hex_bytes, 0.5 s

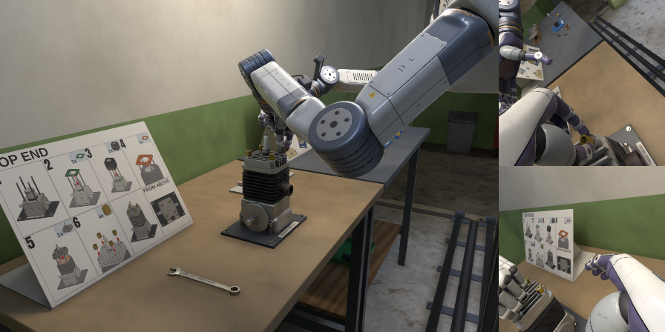R 101 217 1153, -15 57 -81, -98 0 19, 96, tips 15 -20 119, 21 114 120, 4 115 121, -13 115 118, -28 112 97. L 87 255 996, 0 100 0, -51 0 -86, 2, tips 14 -34 125, 16 -57 125, 7 -45 69, -10 -41 62, -22 -41 56. Base. Camera 469, 0 29 96, 100 0 0

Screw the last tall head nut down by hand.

8008008008008008000008008008008008008008008008008008008008008008007FF8007FC800800800FFF7E57D080381E81C805800800800800800800800800800800800800
